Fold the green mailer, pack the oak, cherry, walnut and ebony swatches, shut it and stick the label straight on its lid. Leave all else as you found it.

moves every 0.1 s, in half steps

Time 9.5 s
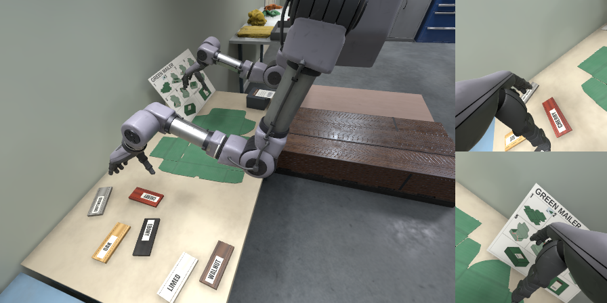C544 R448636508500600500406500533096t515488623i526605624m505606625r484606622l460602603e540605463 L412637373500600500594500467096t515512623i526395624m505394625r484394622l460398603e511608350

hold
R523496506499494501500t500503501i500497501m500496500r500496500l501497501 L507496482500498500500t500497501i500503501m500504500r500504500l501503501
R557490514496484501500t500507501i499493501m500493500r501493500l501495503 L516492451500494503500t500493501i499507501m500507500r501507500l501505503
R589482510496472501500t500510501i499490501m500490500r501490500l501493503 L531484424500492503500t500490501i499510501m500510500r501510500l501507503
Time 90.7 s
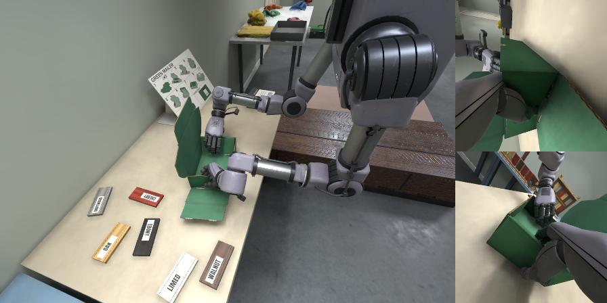C544 R473677438483598487487484402043t515524625i524585625m505580625r487575622l467569610e556628443 L465678386429570510484498401000t516458624i521446625m505448626r489451622l470445608e572635349

R503504506t500504500l500500499
R500502506t500504500l500501500
Rt500504500
R500500503t500504500
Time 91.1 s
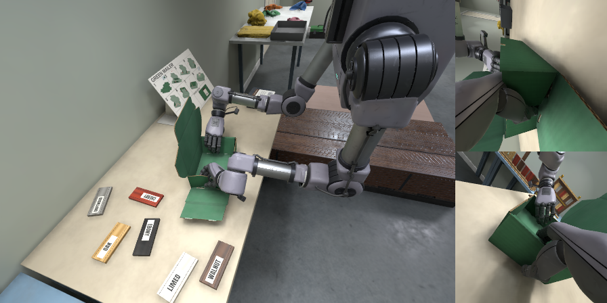C544 R474678439484598487487485402038t515529625i524585625m505580625r487575622l467571610e556628444 L465678386429569511484498401000t516458624i521446625m505448626r489451622l470445608e572635349

Rt500504500
R503500503496502501500t500500499r500501499l499506500
R503500503493502504500t501513495i499492499m500496499
R503500503490502507500t503527488i499484498m500492498r500499499
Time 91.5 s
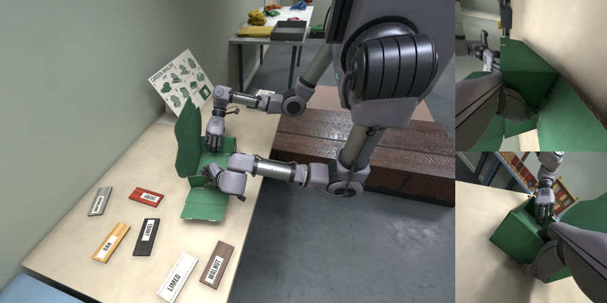C544 R474678440482597485487482402034t515532624i524583625m505580625r486578622l466575610e557629445 L465678386429569511483498401000t516458624i521446625m505448626r489451622l470445608e572635349

R503500503487502510500t504534483i498480497m500488497r500494499l499500500
R503500500486502511500t504528486
R501500499484502513500t504527487i499485498m500489498r500494499
R501498499484504513500i499485497m500488497
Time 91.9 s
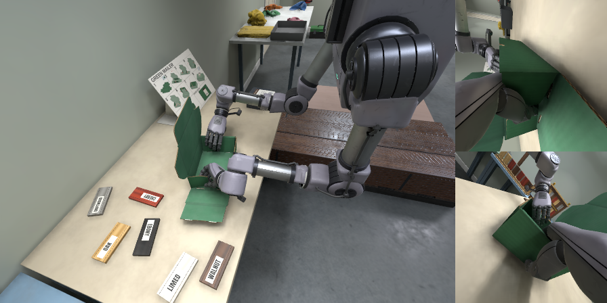C544 R474678441475594476488473405020t515540621i523575625m505576625r487576621l466576610e560630449 L465678386429569511483499401000t516458624i521446625m505448626r489451622l470445608e572635348

R501498499486504511500
R503498497487504513500t505526487m500492497r500495499l500498500
R501496499489504511500i499490498m500493498r500495499l500498500
R501498499492504514500l500498500
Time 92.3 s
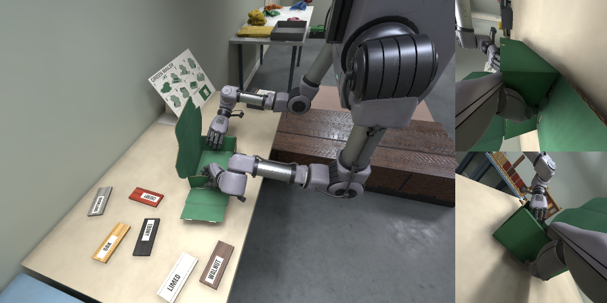C544 R474677441468590471487466407017t515540622i523571624m505572624r487574621l466576610e564631452 L465678386428569512483499401000t516458624i521446625m505448626r489451622l470445608e572635348

R500496497496504516500l500498500
R501498496500504514500
R501500496504504513500
R500500494507504513500
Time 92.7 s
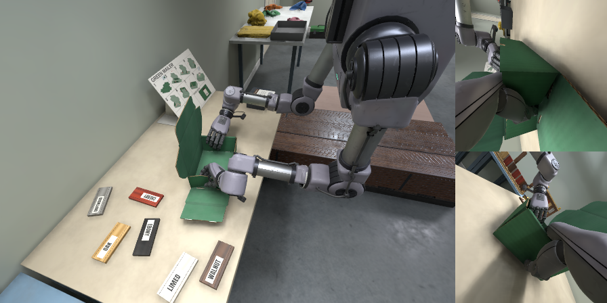C544 R474677441460588474487467406017t515539622i523571624m505572625r487573621l466576609e568632450 L465678386428569512483499401000t516458624i521446625m505449626r489451622l470445608e572635348

R503502494510502510500
R503502494513502510500
R501502493513504510500t505530486i499488498m500491498l500498500
R504504493514504508500m500490497r500495499 Li498520490r500505498
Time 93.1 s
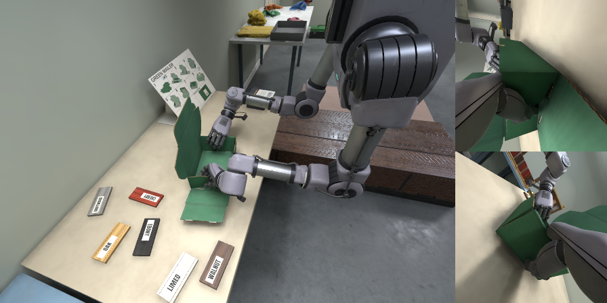C544 R474677441455588483487475404017t515540622i523571624m505572625r487573621l466575610e571633445 L465678386429569512483499401000t516458624i521445625m505449626r489452622l470445608e572635348

R504504493514502508500i499487497
Rt504530484l500498500
hold
R500500497501500501500r500496499l500498500 Lr500504498
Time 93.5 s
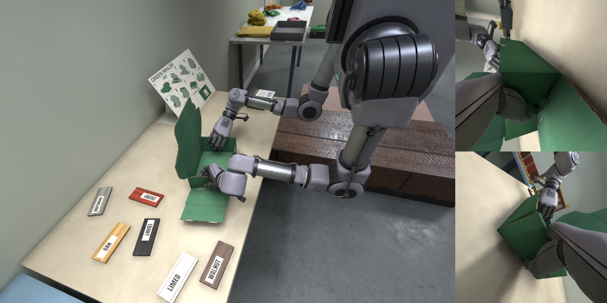C544 R474678440451587489487480403015t516540623i523571624m505571625r487572621l467573610e572634442 L465678386429569511483499401000t516458624i521445625m505449626r489451622l470445608e572635348

Rt504531484i499487497m500490497l500498500
hold
R501502499
hold
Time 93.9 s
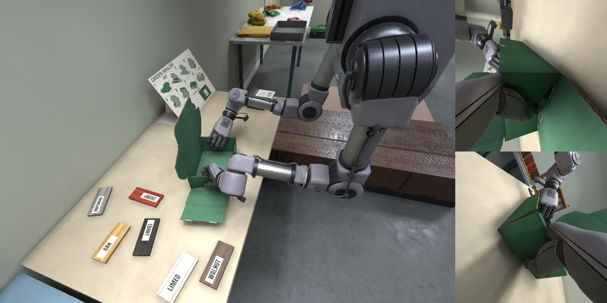C544 R474677440451587490487481403014t516541623i523570624m505570625r487571621l467572610e572634442 L465678386428569512483499401000t516458624i521445625m505449626r489451622l470445608e572635348

hold
hold
R500502497494500500500
R501502499487500501500
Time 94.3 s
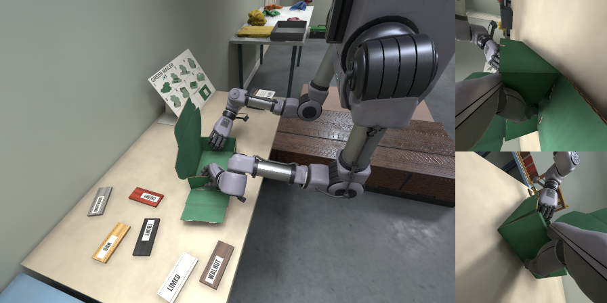C544 R474678440451586487487479403013t516541623i522569624m505570625r487571621l467572610e572634442 L465678386428569512483499401000t516458624i521445625m505449626r489451622l470445608e572635348

R503500500486500503500
R503500500486500503500i500490498l500498500
R500500500484500501500
R500498500483500503500
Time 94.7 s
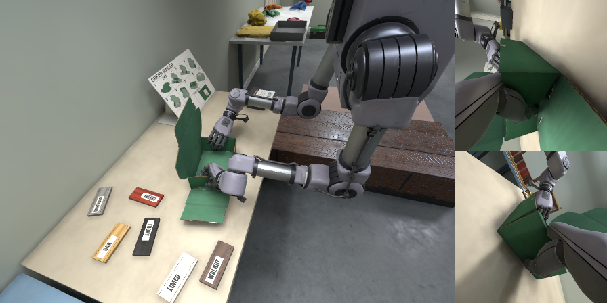C544 R474678440451585480487470405012t515541623i522567624m505569624r487571621l466573610e573634447 L465678386428569512483499401000t516458624i521445625m505449626r489451622l470445608e572635348

R501496501482500504500
R501496501482500504500i500493498m500493497l500498500
R500496503482500504500 L501508501
R500496503482498504500
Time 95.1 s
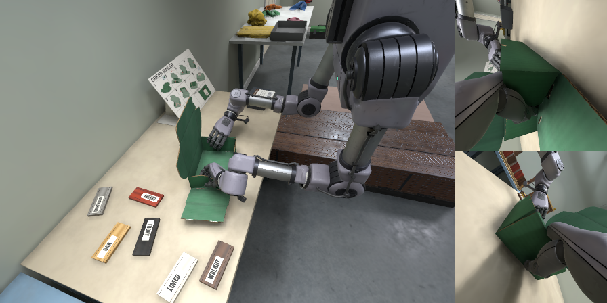C544 R474678440449582475486463408013t514539624i522566623m505568624r487571621l466576609e574634450 L465678386428569512483499401000t516458624i521445625m505448626r489451622l470445608e572635349

Rt506533483i500495499m500495498r500497500l500497500
hold
R503496500
Rt507533482i500496499r500496499
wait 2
R501496499494494494500t504518493i500498500m500498499r500498500l500498500
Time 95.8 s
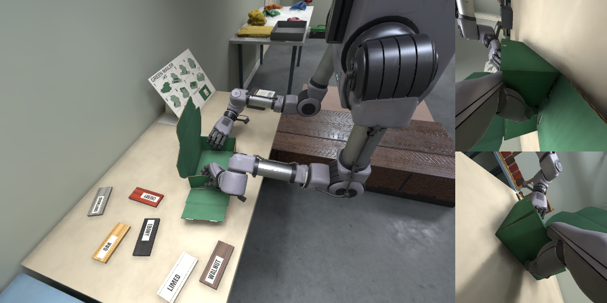C544 R474678440449582474486462408013t513539624i522566623m505568624r487571621l466576609e574634451 L465678386428569511483499401000t516458624i521445625m505448626r489451622l470445608e572635349

R499496496500492486500t500500501i500500501m500500501r500501500l500500501
R496496493503490480500t500499500i500501500m500501500l500501500
R497500494506490480500r500501500
R499502496510492479500t500501499i500502500m500502500r500502500l500502499
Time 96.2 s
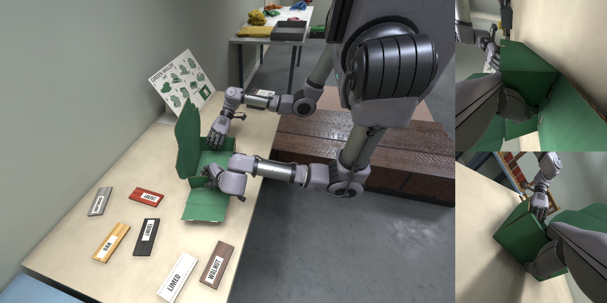C544 R474677440461589476487469406018t513535625i522567624m505569624r487572621l466577610e568632449 L465678386429569511483499401000t516458624i521445625m505449626r489451622l470445608e572635349

R497502494511494477500t500501499i500502500m500502500
R497502494511494477500t501500499i500502500m500502500r500503500l499503500
R497500494514492477500i500501500r500501500l500501500
R497502494514492477500i500499500m500499500r500499500
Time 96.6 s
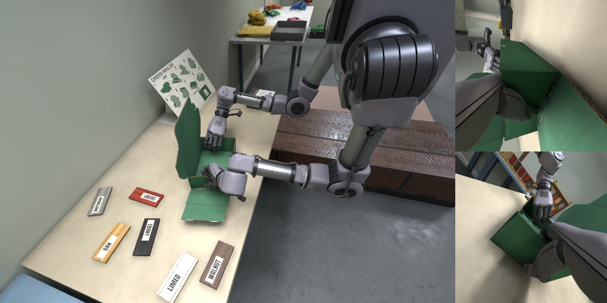C544 R474678439476595483487479403022t513532624i523569624m505571624r487574621l465580609e560630445 L465678386429569511483499401000t516458624i521445625m505448626r489451622l470445608e572635349

R499502493513494479500i500498500m500498500r500498500l500498500
R500502497508496486500t500504499i500498500m500497500r500497500l501498500
Ri500498500l501497500
Rt500505499i500497500m500498500r500497500l501497500
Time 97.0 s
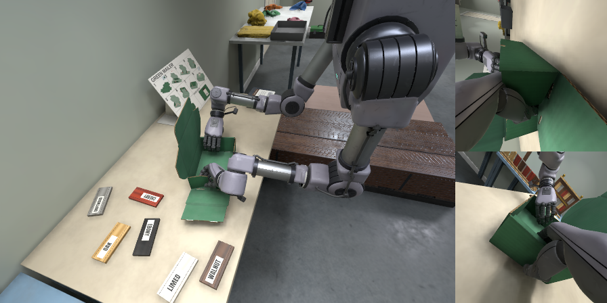C544 R473678439486598488488486402021t513531624i522567624m505568624r487571621l466577609e554628443 L465678386429569511483499401000t516458624i521445625m505449626r489451622l470445608e572635349

Rt501506499i500497500l501497500
Rt502500500i500504502m500500501r500499500
R501502496t502498500i500502502m500497501r500496500l501495500
Ri500499501m500496501r500495500l501495500
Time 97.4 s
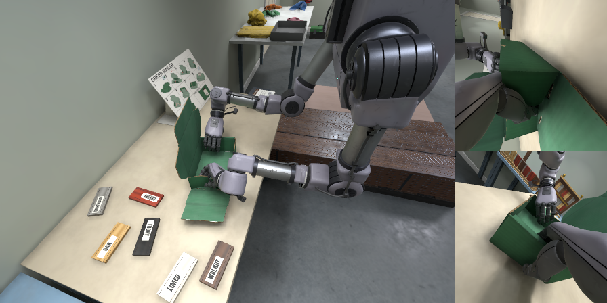C544 R473678438486598488488486402022t514530624i522568625m505567625r487569621l466573609e554628442 L465678386429569511483499401000t516458624i521445625m505448626r489451622l470445608e572635349

Ri500495500m500495500l501495500
Rt501500500i499494500m500495500r500495500l501495500
Ri500495500m500495500r500495500l501495500
Ri499495500m500495500r500495500l501495500
